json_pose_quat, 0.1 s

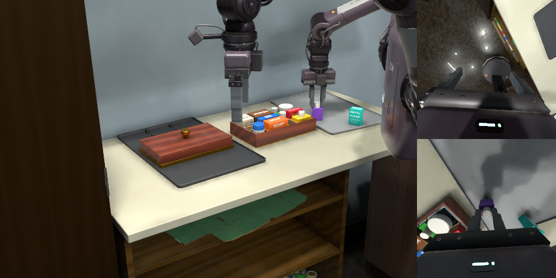R 281 -572 69, 0 0 -100, -98 -22 0, 25. L 464 227 330, 0 0 -100, 0 -100 0, 110. Base. Camera 345 1234 682, 17 -91 -39, -99 -17 -4
{"right": {"position": [0.281, -0.572, 0.069], "rotation": [0.002, -0.780, 0.626, 0.001], "gripper": 0.025}, "left": {"position": [0.464, 0.227, 0.330], "rotation": [0.000, -1.000, 0.000, 0.001], "gripper": 0.110}, "base": [0.000, 0.000, 0.000]}

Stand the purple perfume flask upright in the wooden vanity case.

{"right": {"position": [0.279, -0.572, 0.070], "gripper": 0.022}, "left": {"position": [0.463, 0.227, 0.330]}}
